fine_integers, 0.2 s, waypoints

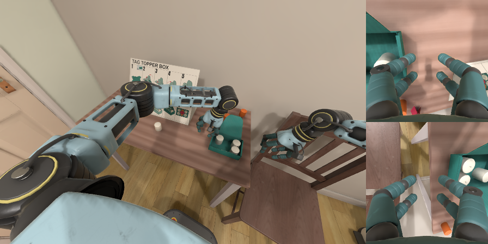R 528 -172 91, -2 26 -97, -7 96 26, 36, tips 19 -26 131, 19 26 131, -19 26 131, -19 -26 131. L 515 111 79, -1 22 -97, -5 97 22, 36, tips 19 26 131, 19 -26 131, -19 -25 131, -19 26 131. Base. Head 27 48. Camera 125 36 566, 59 31 -75, 46 -89 0
52766,-17238,9134,1079,-31006,-4084,3581,1864,-2567,13095,1857,2634,13137,-1857,2603,13069,-1857,-2647,13072,51514,11129,7923,-861,31198,3545,3584,1890,2572,13072,1857,-2632,13070,-1857,-2539,13066,-1857,2574,13109,0,0,0,4797,8376

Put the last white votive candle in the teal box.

52753,-17249,9128,1079,-31010,-4073,3532,1864,-2563,13089,1857,2613,13133,-1857,2612,13063,-1857,-2694,13053,49982,17915,7969,-886,31271,3638,3607,1891,2507,13067,1857,-2651,13067,-1857,-2545,13060,-1857,2596,13107,0,-4,0,4797,8376
